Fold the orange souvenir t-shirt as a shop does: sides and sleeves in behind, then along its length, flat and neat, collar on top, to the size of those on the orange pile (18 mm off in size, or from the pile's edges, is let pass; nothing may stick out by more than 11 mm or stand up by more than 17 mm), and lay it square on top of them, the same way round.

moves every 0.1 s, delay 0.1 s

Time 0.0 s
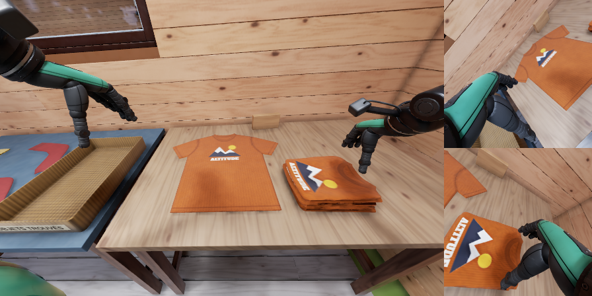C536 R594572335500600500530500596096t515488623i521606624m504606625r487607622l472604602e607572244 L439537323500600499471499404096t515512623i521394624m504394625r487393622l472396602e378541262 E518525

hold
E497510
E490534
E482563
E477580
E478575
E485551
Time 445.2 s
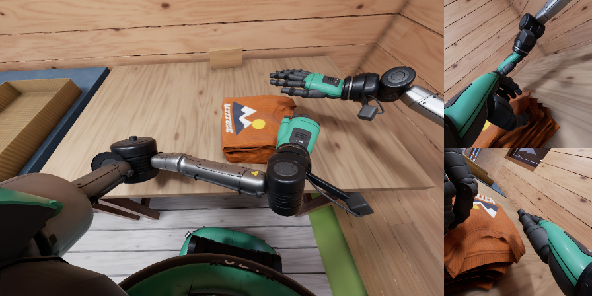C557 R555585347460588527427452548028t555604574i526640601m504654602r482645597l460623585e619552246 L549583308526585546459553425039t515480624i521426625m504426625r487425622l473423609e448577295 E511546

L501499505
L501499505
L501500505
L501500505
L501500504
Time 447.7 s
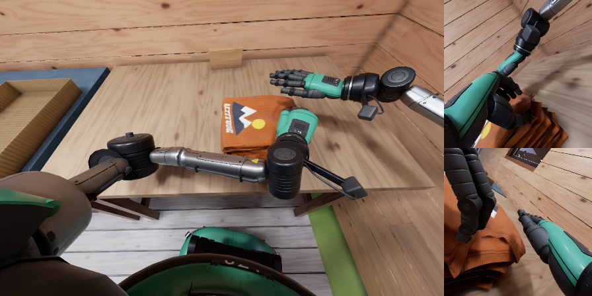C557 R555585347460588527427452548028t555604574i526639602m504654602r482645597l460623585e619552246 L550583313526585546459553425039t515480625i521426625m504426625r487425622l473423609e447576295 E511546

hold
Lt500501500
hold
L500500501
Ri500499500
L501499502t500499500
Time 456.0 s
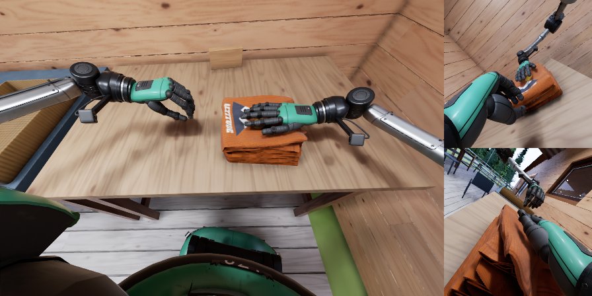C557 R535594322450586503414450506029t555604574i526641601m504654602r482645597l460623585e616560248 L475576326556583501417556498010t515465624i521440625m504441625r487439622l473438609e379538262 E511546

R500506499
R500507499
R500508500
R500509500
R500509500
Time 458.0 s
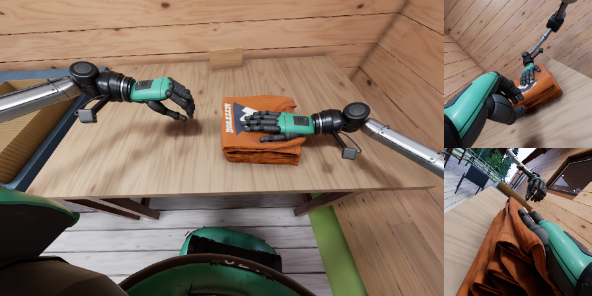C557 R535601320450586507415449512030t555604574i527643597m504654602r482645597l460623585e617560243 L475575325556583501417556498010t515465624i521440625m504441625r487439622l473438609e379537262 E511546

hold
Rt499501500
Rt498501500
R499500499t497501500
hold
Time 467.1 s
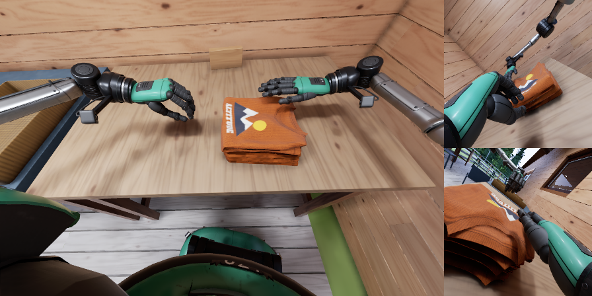C557 R550591347452587504413452507030t556603575i527643597m504654602r482645597l460623585e604557265 L475577325556583501417556498010t515466624i521441625m504441625r487440622l473438609e379538262 E511546

L505512499t500499500r500501500l500501500
L506513498t500496499i500501500l500501500
L506514499t501492497i500504499m500502499r500502500l500502500
L506514498t500501500i500499500m500499500
L507515498t500495498i500502499m500502499r500502500e502505504
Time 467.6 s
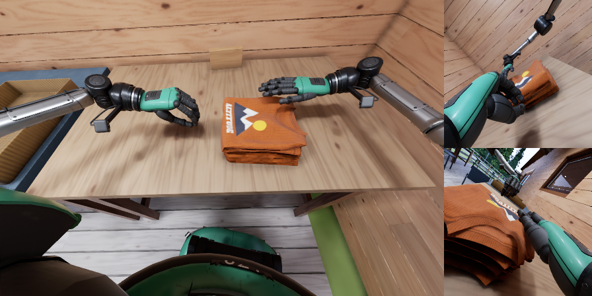C557 R550591347451587504413451508030t556603575i527643597m504654602r482645597l460623585e604557265 L478584325556583501417556498001t516459622i521443624m504442625r487442622l473440609e380542263 E511546

L508516498t499505502i500499501m500501501l500501500
L509515499t500499500i500501500m500501500r500503500l500503500
L510515498t501491497i500505498m500502499r500503500l500503500
L511515499t500499501i500503500m500504500r500505500l500505500
L511515499t499500502r500504500l500504500
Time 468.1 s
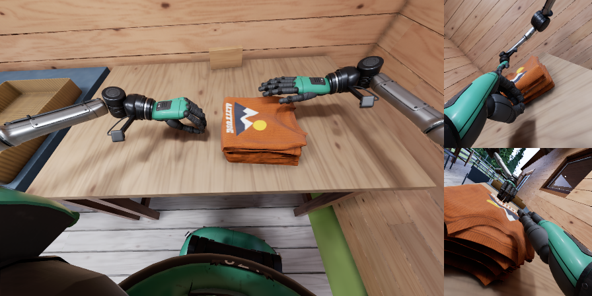C557 R550591347451587504413451508030t556603575i527643597m504654602r482645597l460623585e604557265 L483591324556583501417556498000t516457622i521445624m504445624r487446622l473444609e381546266 E511546

L511514500m500503501
L513514500t500498501i500503501m500504501
L514513500i500504500m500503500
L514512500t500497499i500503500m500501500
L513509500t501488496i500506497m500503498
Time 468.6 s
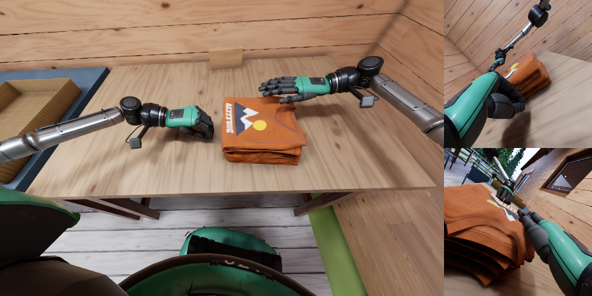C557 R550591347451587504413451508030t556603575i527643597m504654602r482645597l460623585e604557265 L489598324556583501417556498000t515458625i521447626m504449626r487449622l473447609e385552269 E511546

L512506500t501485495i499506497m500504498
L511502500t501494498i500502499m500502499
L509500500t501496499
L508500500t501497499
L507500500r500505500l500503500
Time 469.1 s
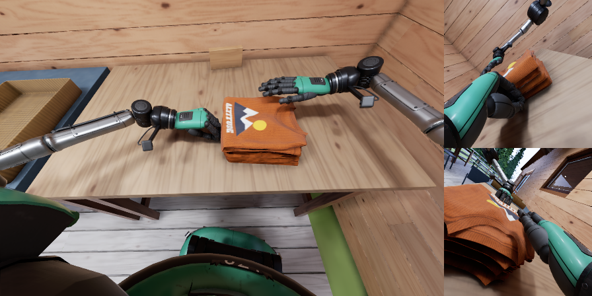C557 R550591347451587504413451508030t556603575i527643597m504654602r482645597l460623585e604557265 L494600324556583501417556498000t515456624i521446626m504450625r487449622l473447609e387555271 E511546

L506500500t502485494i499509497m501504498l500504500
L505499499t503474488i498515494m501507497
L505500499t504469484i498517492m501508496
L504500499
L504500500
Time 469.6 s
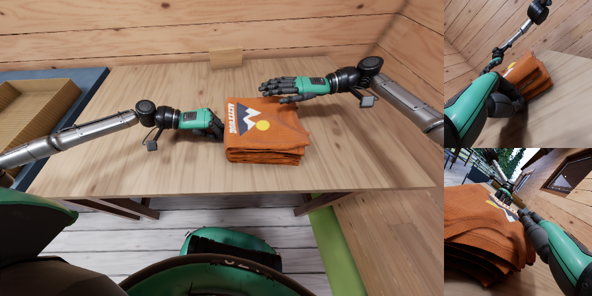C557 R550591347451587504413451508030t556603575i527643597m504654602r482645597l460623585e604557265 L497600324556583501417556498000t515452623i521446626m505451625r487454622l473451609e388556273 E511546

hold
L502500500
L501500500
L502500500
hold
hold
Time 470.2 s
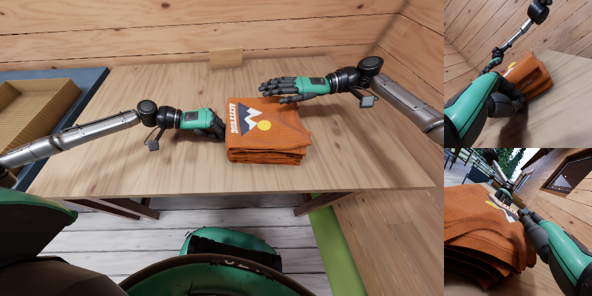C557 R550591347451587504413451508030t556603575i527643597m504654602r482645597l460623585e604557265 L498600324556583501417556498000t515452623i522446626m505451625r487454622l473451609e389557273 E511546

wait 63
L498500500
L496500500
L493499500
L492498499
L492498499
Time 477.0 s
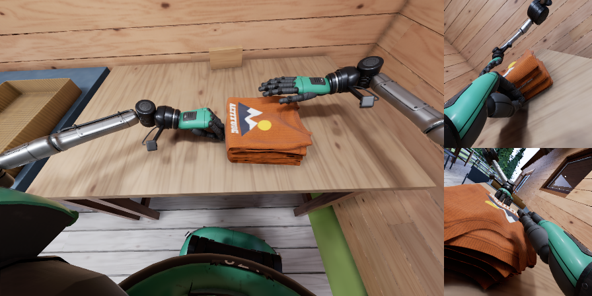C557 R550591347451587504413451508030t556603575i527643597m504654602r482645597l460623585e604557265 L495600324556583501417556498000t515452623i522446626m505450625r487454622l473451609e387556272 E511546

L492497500
L492496500t503478488i498516493m500506496r500496500l500499500
L493495500t502484492i499511496m499504498l500496500e496491498
L494495499t501491495i500508497m499502499
L496493500t501495497i500506498m499502500r500498500
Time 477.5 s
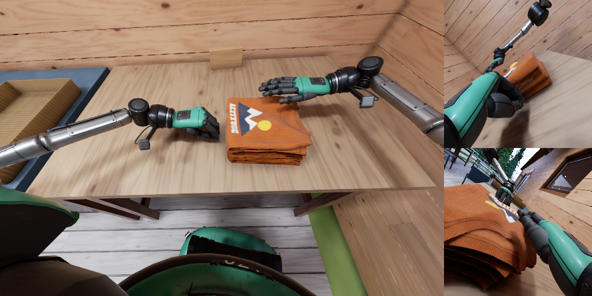C557 R551591347451587504413451508030t556603575i527643597m504654602r482645597l460623585e604557265 L492598324556583501417556498000t515452623i522446626m503450625r487450622l473448609e386553271 E511546

L498492500t500499498i500503499m500499500r500498500l499498500
L499488502500499501500t500505500i500500499m499497501r500497500l499497500
L500484503500498501500t499512500i501494500m500491501r500493500l500495500
L501479504500498501500t499509501i500496501m500495501r500496500l500496500
L502476504500498501500t500510501i499493501m501493500r500493500l500494500
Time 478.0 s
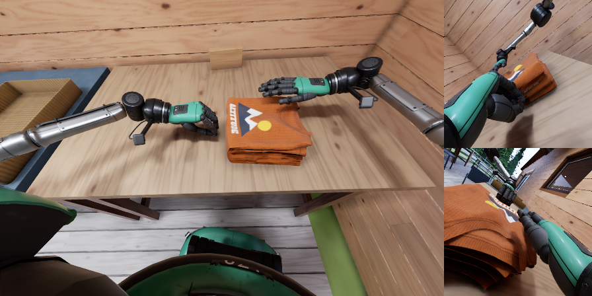C557 R550591347451587504413451508030t556603575i527643597m504654602r482645597l460623585e604557265 L491592325555583502417555497004t514462623i523442626m503444626r487444622l473443609e385550270 E511546

L501474505500498501500l500495500
L502474504500498501500t501505501i499496500m500495500r500494500l500494500
L503475504500498501500i500498500m500497500r500497500l500497500
L506476502500496501500t501504500i500497499m500496499r500496500l500496500
L509478500500493501500t500502500i500498499r500498500l500498500
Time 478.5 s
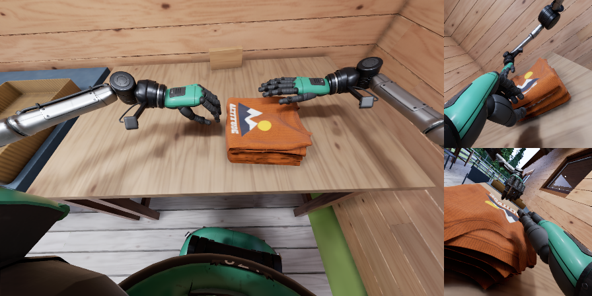C557 R551591347451587504413451508030t556603575i527643597m504654602r482645597l460623585e604557265 L493579327553585504416553493016t515469624i522438626m504438626r487438622l473436609e384546271 E511546

L516479499500492501500t500503500i499496499m500496499r500496500l500495500
L524479499500491501500m500497500l500497500
L530481499499491501500t500504500i500496500m500496500r500495500l500495500
L533484499499491501500
L534489499500490501500t500504500i500496500m500496500r500496500l500496500
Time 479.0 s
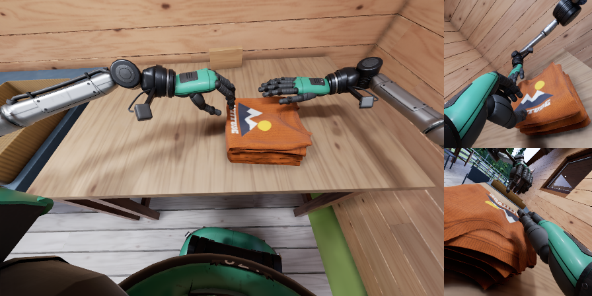C557 R550591347451587504413451508030t556603575i527643597m504654602r482645597l460623585e604557265 L504570327549586511416551480026t514474624i521432625m504433625r487432622l473430609e387545277 E511546

L533493499500489501500e516499523
L533498495500488501500t501503500m500497500r500497500l500497500
L533500493500487500500t501503500i500498500m500497500
L535501489500486500500
L535501487500485499500t500502500i500498500r500498500l500498500
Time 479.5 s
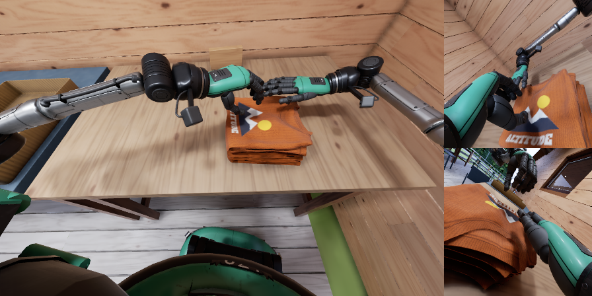C557 R550591347451587504413451508030t556603575i527643597m504654602r482645597l460623585e604557265 L521569325545587521421549463034t515478624i521429625m504428625r487428622l473426609e398549288 E511546

L535502485501485499500
L534502484501486499500t500502500i500498500m500499500r500498500l500498500
L532503484500487500500
L529503485500487500500m500498500
L524504486501487500500e542517511
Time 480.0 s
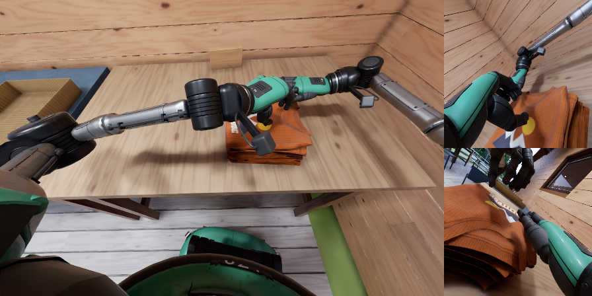C557 R550591347451587504413451508030t556603575i527643597m504654602r482645597l460623585e604557265 L537570318539587531432550446038t515480624i521426625m503427625r487426622l473424609e419563297 E511546

L521503487501488500500
L518503488501490500500
L517504489501490499500
L515505490501491499500
L513505490501491500500
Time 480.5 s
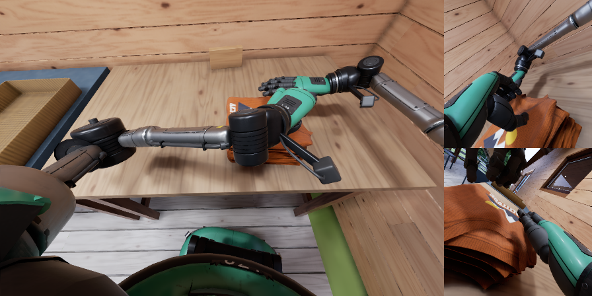C557 R550591347451587504413451508030t556603575i527643597m504654602r482645597l460623585e604557265 L546572312534586539444551435039t515480624i521426625m503426625r487426622l473424609e437569299 E511546

L511505492501492500500
L511506492501492500500
L509506493500493499500
L508505493500494499500
L506504494501494500500
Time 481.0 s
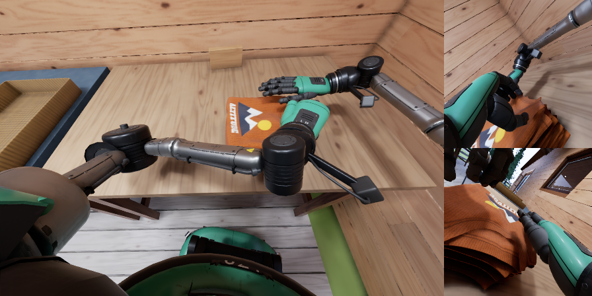C557 R550591347451587504413451508030t556603575i527643597m504654602r482645597l460623585e604557265 L551575309529585543454552428039t515480624i521426625m503426625r487426622l473424609e448573298 E511546

L506504494501495500500
L505503495501495500500e512500499
L503503496500496500500
L502501497
hold
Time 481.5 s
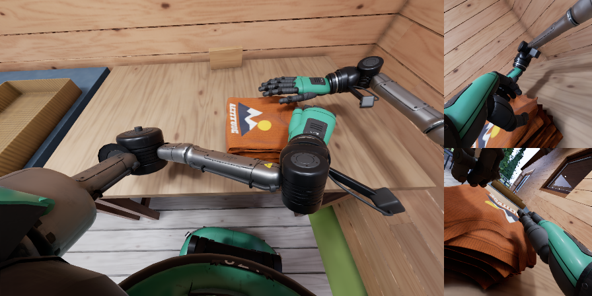C557 R550591347451587504413451508030t556603575i527643597m504654602r482645597l460623585e604557265 L553576307525585546459553426039t515480624i521426625m503426625r487426622l473424609e454574297 E511546

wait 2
L500501500
L500503500
L500505500
L500506500
L500506500
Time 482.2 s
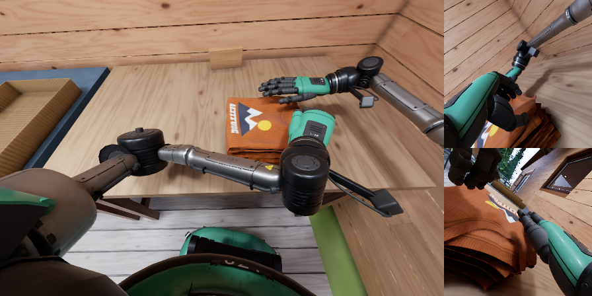C557 R550591347451587504413451508030t556603575i527643597m504654602r482645597l460623585e604557265 L553578307525585546459553426039t515480624i521426625m503426625r487426622l473424609e454574296 E511546

L499506499
L499506499
L500506500
L500506500
L500506500
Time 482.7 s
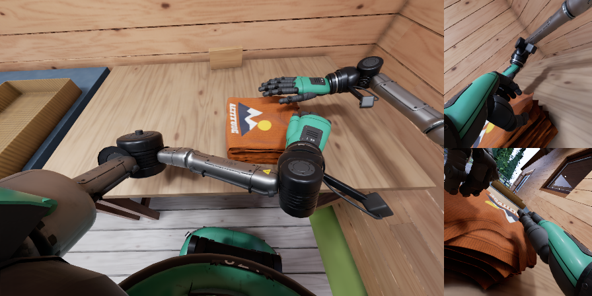C557 R550591347451587504413451508030t556603575i527643597m504654602r482645597l460623585e604557265 L553581307525585546459553426039t515480624i521426625m503426625r487426622l473424609e453576296 E511546

L500504499
L500503500
L500501501
L500500503
L500499505
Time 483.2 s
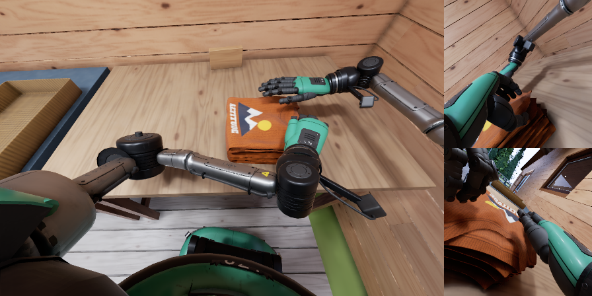C557 R550591347451587504413451508030t556603575i527643597m504654602r482645597l460623585e604557265 L553583307526585546459553426039t515480624i521426625m503426625r487426622l473424609e452576295 E511546

L500500507
L501500507
L501500506
L500500506
L500500506e498496503
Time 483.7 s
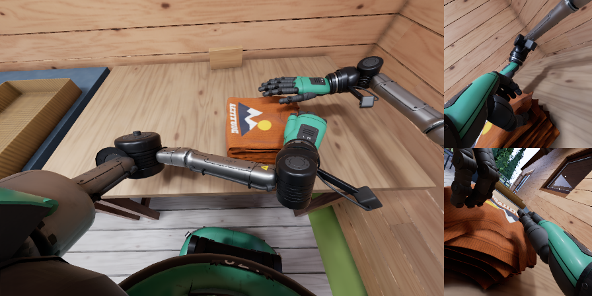C557 R550591347451587504413451508030t556603575i527643597m504654602r482645597l460623585e604557265 L554583310525585546459553426039t515480624i521426625m503426625r487426622l473424609e451576296 E511546

L500499506
L500499506
L500500506
L501500505
L501500505t500501501
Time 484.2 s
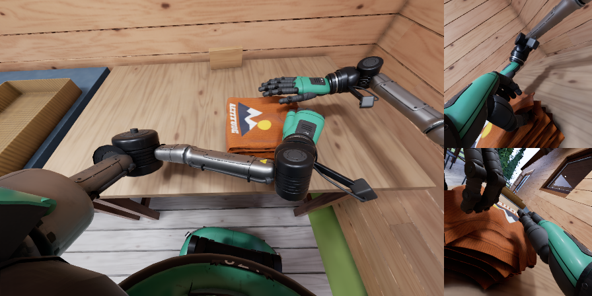C557 R550591347451587504413451508030t556603575i527643597m504654602r482645597l460623585e604557265 L554583313525585546459553426039t515480624i521426625m503426625r487426622l473424609e450574297 E511546

L500499505
L500499505
L500500504t499500500
L500500503
L500500503
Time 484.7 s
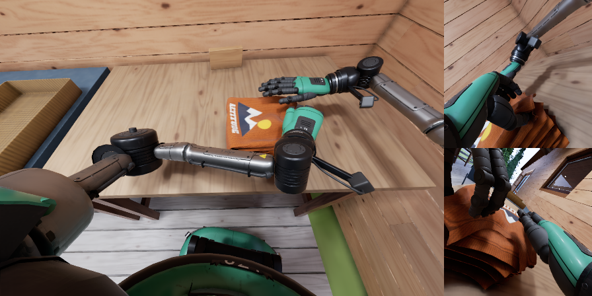C557 R550591347451587504413451508030t556603575i527643597m504654602r482645597l460623585e604557265 L554583315525585546459553426040t515481625i521426625m503426625r487426622l473424609e450574297 E511546

L500500503
L500500503t499499500
hold
hold
hold
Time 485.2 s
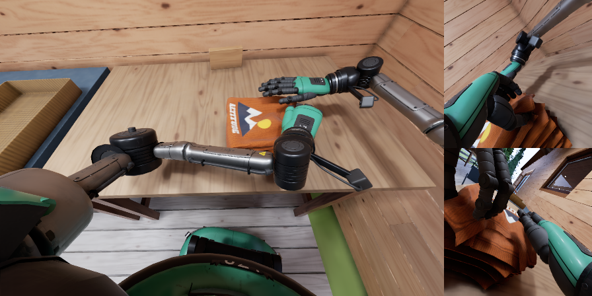C557 R550591347451587504413451508030t556603575i527643597m504654602r482645597l460623585e604557265 L554583316525585546459553426039t514480625i521426625m503426625r487426622l473424609e450574297 E511546

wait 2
L500498499t500500499
L501495498
L501493497
L500493496499500500500
L500494494
L500495492
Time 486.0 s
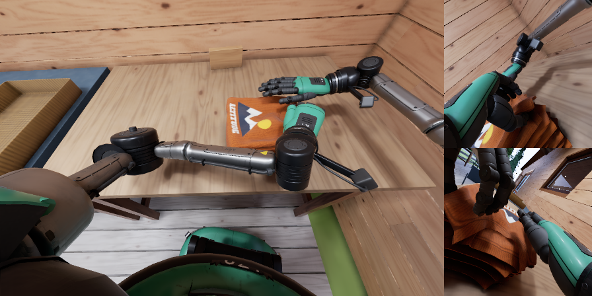C557 R550591347451587504413451508030t556603575i527643597m504654602r482645597l460623585e604557265 L554581315525585545459552425039t515480624i521426625m503426625r487426622l473424609e451574297 E511546

L500496489
L499497487
L499497486e505499501
L499497486
L499496487
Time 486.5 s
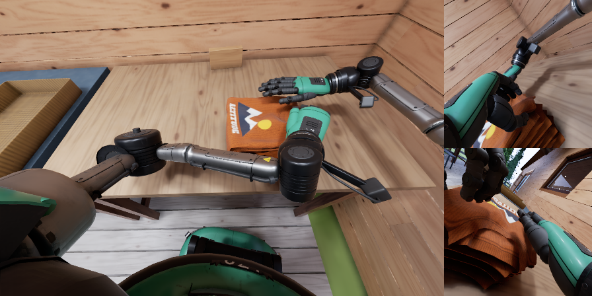C557 R550591347451587504413451508030t556603575i527643597m504654602r482645597l460623585e604557265 L554579309526585545459552425039t515480624i521426625m503426625r487426622l473424609e453574297 E511546

L499496488
L498495489
L498495489
L498495491
L499495492
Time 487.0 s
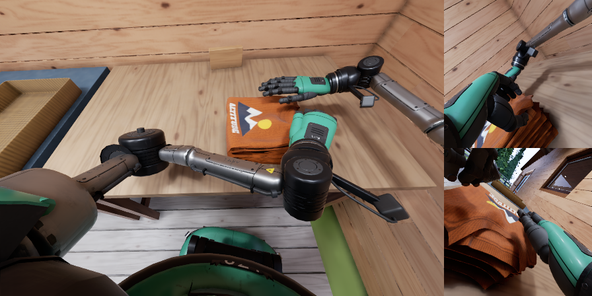C557 R550591347451587504413451508030t556603575i527643597m504654602r482645597l460623585e604557265 L553577304525585545459552425039t515480624i521426625m503426625r487426622l473424609e455574296 E511546

L499495494
L499496495
hold
hold
hold
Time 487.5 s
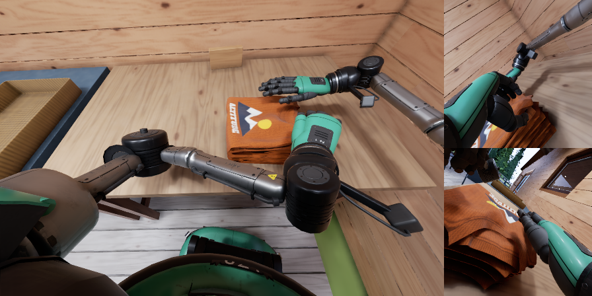C557 R550591347451587504413451508030t556603575i527643597m504654602r482645597l460623585e604557265 L553575301525585545459552425039t515480624i521426625m503426625r487426622l473424609e456574296 E511546

L499500500498499501500t500501500i500498500m501499500r500498500l500498500
L497500501496498502500t500503500i500496500m501497500r500496500l500496500
L496500501494497503500
L496500502493497504500t501503500i500497500m500497500r500497500l500497500
L495501502492497504500t501504500i500497500m500496500r500497500l500497500
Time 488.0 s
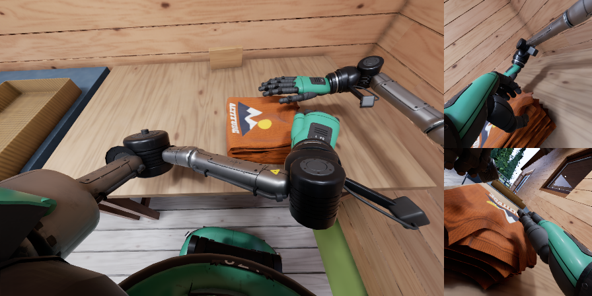C557 R550591347451587504413451508030t556603575i527643597m504654602r482645597l460623585e604557265 L551575302521589540460545420045t515483624i521422625m504423625r487422622l473420609e458575296 E511546

L495502502491496504500m500498500e505499499
L494503502490495505500t500506501i500495500m500495500r500495500l500496500
L495503503489495505500t500503500i500498500m500498500r500497500
L496505502488495506500t500507500i500493500m500493500r500493500l500496500
L497506502488495505500t500505500
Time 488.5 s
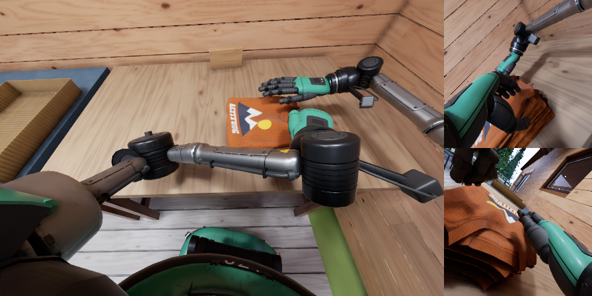C557 R550591347451587504413451508030t556603575i527643597m504654602r482645597l460623585e604557265 L548578302510597524463526411057t515489624i521417625m504417625r487416622l473415609e461576294 E511546

L498508501492497504500
L497512501l500499500
L498514500500500500500l500499500
L498513499l500498500
L499510498l500498500
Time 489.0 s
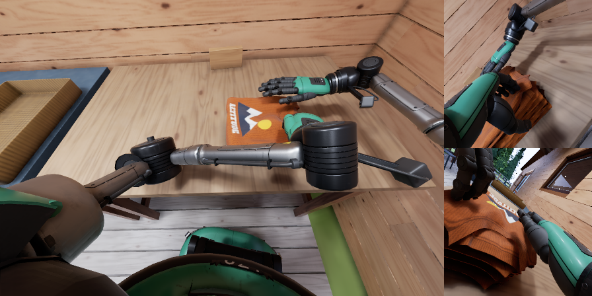C557 R550591347451587504413451508030t556603575i527643597m504654602r482645597l460623585e604557265 L547583302507598517465519408065t515494624i521413625m504413625r487413622l473412609e461578293 E511546

L500507497
L500504497
L500502496
L500501496
L500500496
